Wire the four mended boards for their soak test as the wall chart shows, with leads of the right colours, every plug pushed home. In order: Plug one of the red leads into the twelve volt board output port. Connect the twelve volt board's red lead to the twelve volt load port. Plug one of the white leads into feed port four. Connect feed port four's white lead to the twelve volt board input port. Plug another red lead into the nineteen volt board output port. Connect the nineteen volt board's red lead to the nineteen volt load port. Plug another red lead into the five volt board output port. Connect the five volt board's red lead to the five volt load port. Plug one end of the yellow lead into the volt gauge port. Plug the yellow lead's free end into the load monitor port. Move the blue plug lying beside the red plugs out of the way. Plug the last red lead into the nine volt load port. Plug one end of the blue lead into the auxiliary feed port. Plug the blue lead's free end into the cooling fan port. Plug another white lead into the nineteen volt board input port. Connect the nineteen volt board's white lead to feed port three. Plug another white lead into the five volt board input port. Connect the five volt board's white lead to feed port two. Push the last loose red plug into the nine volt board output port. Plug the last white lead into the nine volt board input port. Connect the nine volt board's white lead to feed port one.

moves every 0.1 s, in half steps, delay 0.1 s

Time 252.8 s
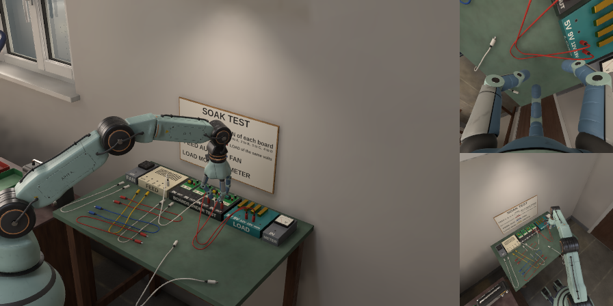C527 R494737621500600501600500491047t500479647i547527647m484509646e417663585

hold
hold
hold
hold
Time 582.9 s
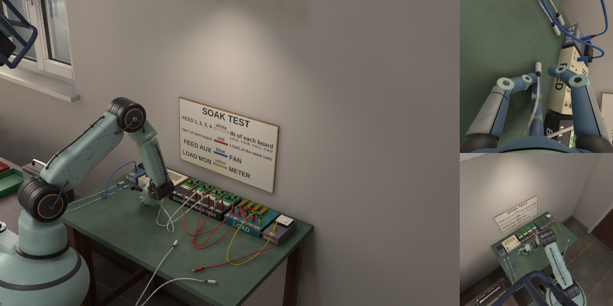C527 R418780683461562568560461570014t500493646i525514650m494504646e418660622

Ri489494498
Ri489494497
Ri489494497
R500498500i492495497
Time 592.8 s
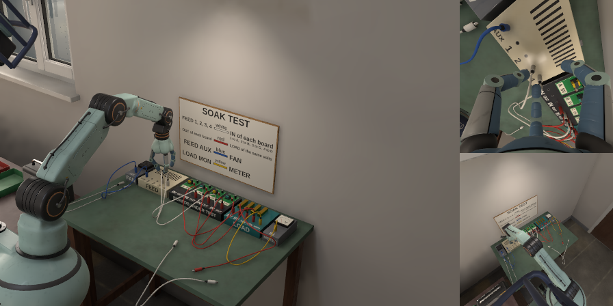C527 R434757712500600500600500491046t500479646i547526647m484509647e398663639

R440448513
R406480510500498500500
R391496510
R393504509500496500500
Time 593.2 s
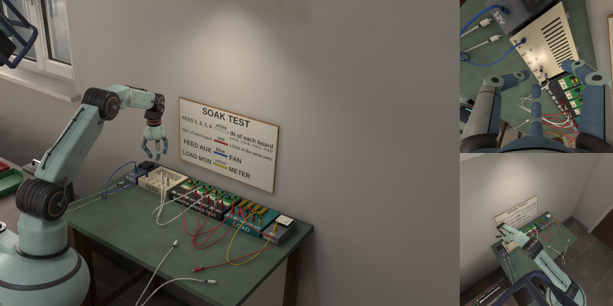C527 R423745715500600501600500491047t500479646i547527647m484509647e392656638

R395506508498494501500
R395504508
R394504506501496502500
R394506506501494502500
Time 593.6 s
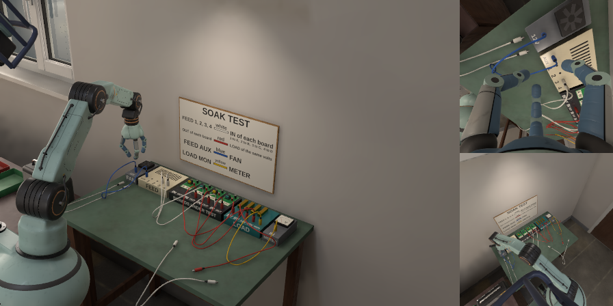C527 R399746717500600500600500494047t500479646i547527647m484509647e381652638

R392510507500494500500
R404522509500496500500
R423548507
R446576501499504503500
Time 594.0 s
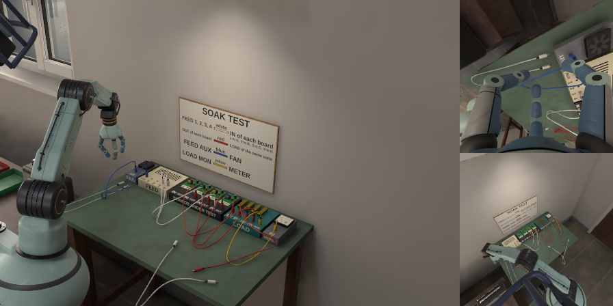C527 R376749719501600501600499498047t500479646i547527647m484509647e371651639

R482594495501512502500
R517592484501518502500
R552568464500524500500
R571540452500524500500
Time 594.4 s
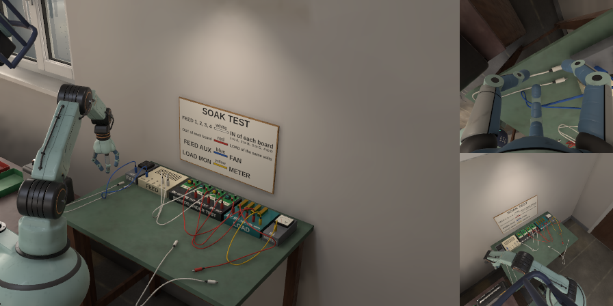C527 R371767717500600500599500490047t500479646i547527647m484509647e370657644

R569516453500514500500
R553506462
R526500480
R507500495
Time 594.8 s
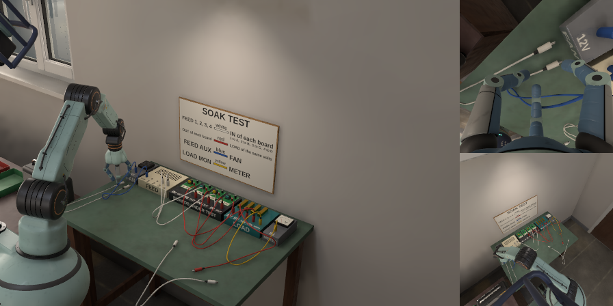C527 R385773707500600500598500478047t500479646i547527647m484509647e377655641

R500500500500500500500
hold
hold
R501518502500504500500
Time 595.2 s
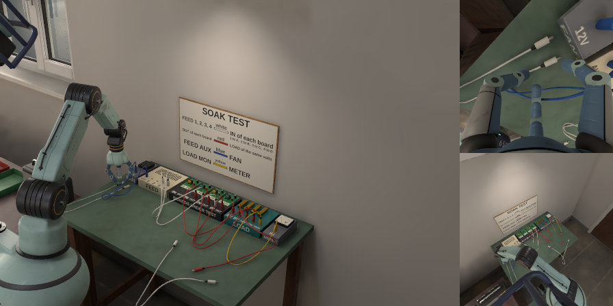C527 R386773707500600500598500478047t500479646i547527647m484509647e377654641

R501536502499508503500
R500536500
R500526500
R500518500
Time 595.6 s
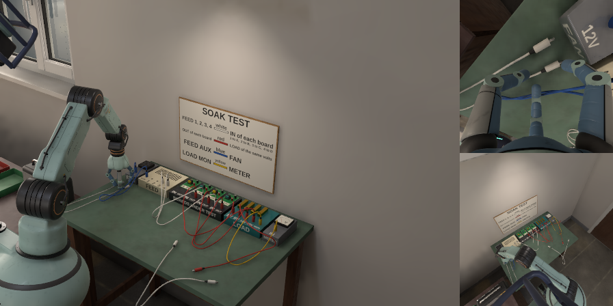C527 R386779707499600499597501475047t500479646i547527647m484509647e378658643

R501512502
R503508503
R503508503
Ri500501499
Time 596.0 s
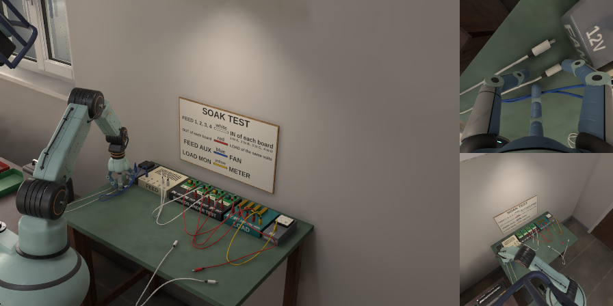C527 R386782707499600500597501475047t500479646i547527647m484509647e378660645

hold
Ri499502499
hold
Ri499501500
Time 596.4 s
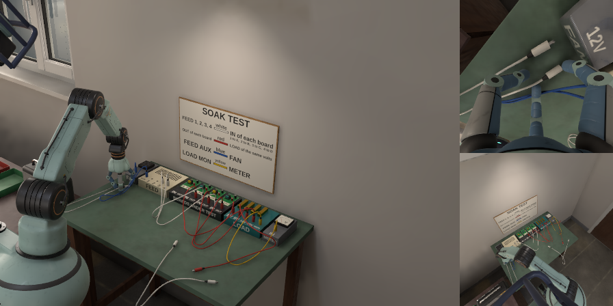C527 R386782708499600500597501475047t500479646i547528646m484509647e379660645

Rt500510500i500500501m507496500
Rt500510501i500499502
Rt500511499i501498502m508495499
Rt500508499i500497502m507496498
